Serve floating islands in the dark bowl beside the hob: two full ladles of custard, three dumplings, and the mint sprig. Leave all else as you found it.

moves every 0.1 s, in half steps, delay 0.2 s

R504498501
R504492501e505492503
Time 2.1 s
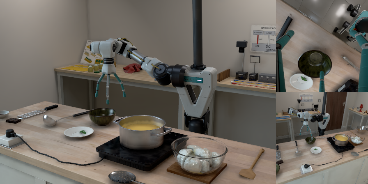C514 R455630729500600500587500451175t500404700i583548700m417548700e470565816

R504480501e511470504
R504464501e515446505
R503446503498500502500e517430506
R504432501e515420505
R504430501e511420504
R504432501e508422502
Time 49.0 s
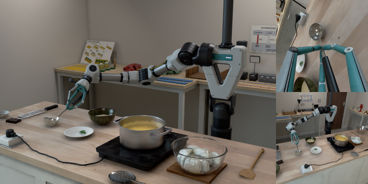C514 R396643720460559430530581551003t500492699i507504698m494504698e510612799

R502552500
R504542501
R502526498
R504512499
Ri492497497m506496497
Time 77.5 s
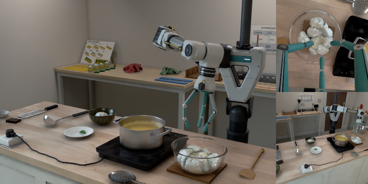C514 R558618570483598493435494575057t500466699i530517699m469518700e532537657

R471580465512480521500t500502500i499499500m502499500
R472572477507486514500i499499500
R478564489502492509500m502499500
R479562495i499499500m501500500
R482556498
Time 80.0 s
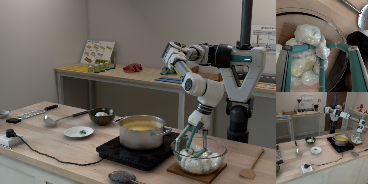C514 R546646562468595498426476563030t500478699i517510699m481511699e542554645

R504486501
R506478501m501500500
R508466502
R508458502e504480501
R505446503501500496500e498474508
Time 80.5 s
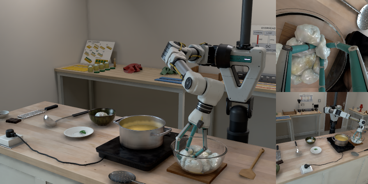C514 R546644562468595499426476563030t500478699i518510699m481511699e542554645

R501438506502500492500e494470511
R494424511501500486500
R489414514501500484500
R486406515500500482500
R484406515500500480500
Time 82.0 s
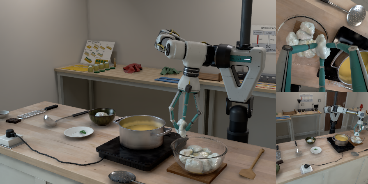C514 R544614566487599499423490563030t500478699i518510699m481511699e534541654

R495494513500500498500
R483488531501500494500
R466482552500500490500
R448476577501502486500
R436472596501504484500
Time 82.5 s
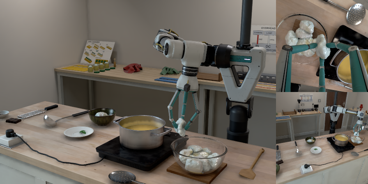C514 R542613568489599500423491563030t500478699i518510699m481511699e533540655

R428474611501506484500
R427476617501510488500
R427482619500514492500
R427488619501518494500e433498618
R426494621501520496500
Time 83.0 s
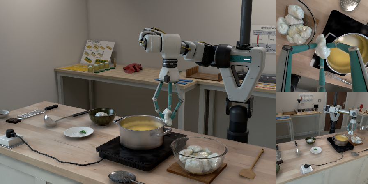C514 R529609588498600499424499565030t500478699i518510699m481511699e516539674

R426496621502522498500
R426498621502524498500
R426498621502524500500
R426498621502524500500
R426496621502524500500
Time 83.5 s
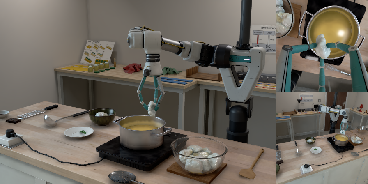C514 R514608612500600499435501576030t500478699i518510699m481511699e504539698

R426496621502524500500
R426498621502524500500e484526619
R427498619500522500500e490526619
R426498621502522500500
R427502619502522500500
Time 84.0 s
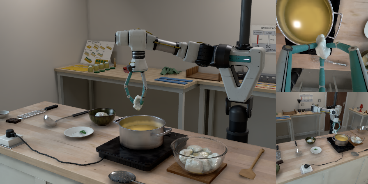C514 R498608635500600500448500585030t500478699i518510699m481511699e498544722

R427506619502520500500
R427516617502516500500
R429522615500514500500
R430532614
R430540612502506500500
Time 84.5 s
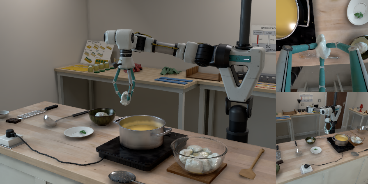C514 R483610659500600500460500592030t500478699i518510699m481511699e498551744

R432548612502504500500
R433554610
R433556608
R436558605
R442558594
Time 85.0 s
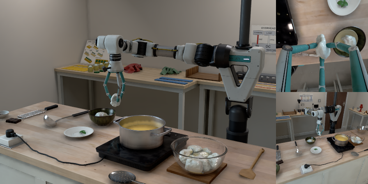C514 R468619681501600500464500593030t500478699i518510699m481511699e501562761

R454560580
R466562560
R476564542
R486564528e511518517
R492564519e508518508
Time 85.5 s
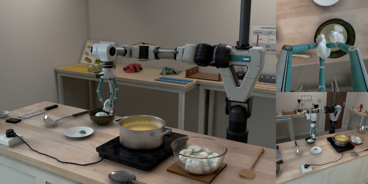C514 R458631698501600500464500593030t500478699i518510699m481511699e506569772

R495558511
R498546508500500502500
R501532504
R501518504
R503508503
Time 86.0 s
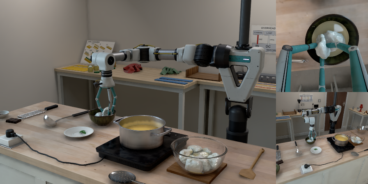C514 R455643701500600500464500593030t500478699i518510699m481511699e507572774

hold
hold
hold
hold
Rm501500500
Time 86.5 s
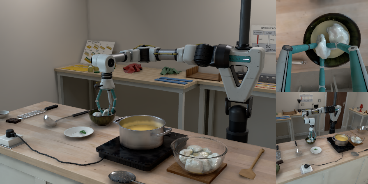C514 R455645701500600500464500593030t500478699i518510699m481511699e507572775

Rt500496500i504502500m497502500
Rt500491500i509506500m493504500
Rt500489500i511507500m491505500
hold
hold
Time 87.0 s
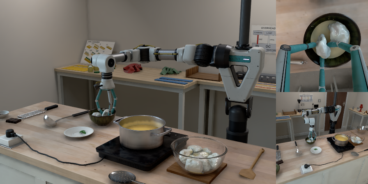C514 R455645701500600500464500593043t500472699i523513699m476514699e507572775

hold
Rm497501500
Rm497502500
hold
Rt500500501m497502501
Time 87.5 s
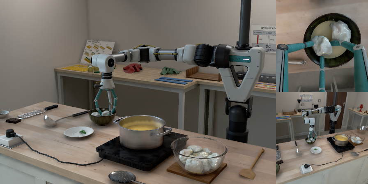C514 R455645701500600500464500593053t500466699i529517699m473516699e507572775

Rm496502501
hold
R504494501
R504488501
R504472501m496502501
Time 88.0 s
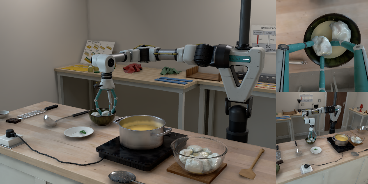C514 R455645701500600500464500593054t500466700i529517699m472516699e507572774

R504452501
R507434495m499500500
R516422485m502499499
R531418464
R547418443
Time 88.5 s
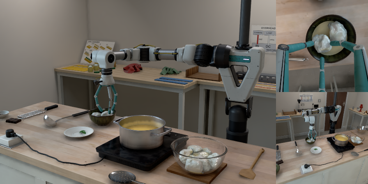C514 R456638701500600500464500593056t500466700i529517699m469518700e507572775

R562418424
R573420412
R578420405
R581422403
R581426403e480448434
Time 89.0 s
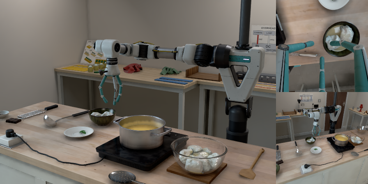C514 R465623688499600500464500593055t500466700i529517699m470517699e504567769

R583432404498498500500t500498499i502501500m499500500
R587440402t500493499i506504500m494503500
R591452401496498499500t500487500i511506500m489506500
R596466400496496499500t500486500i512507500m487507500
R600478399496496501500
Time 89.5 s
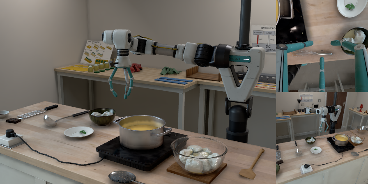C514 R481609669499600500463500593064t500461699i533519699m467519699e500557755

R602484398494494501500t500496500e494460427
R604488398494494501500m499501500
R604490398494494501500
R604492398494496501500
R604492398494496501500
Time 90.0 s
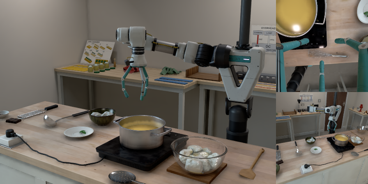C514 R500605648499600497460502592087t500450699i543525699m456525699e498548739

R604492398492494500500e511466406
R604492398492494500500
R606492399492494500500
R606492399494494501500
R605492396494494501500
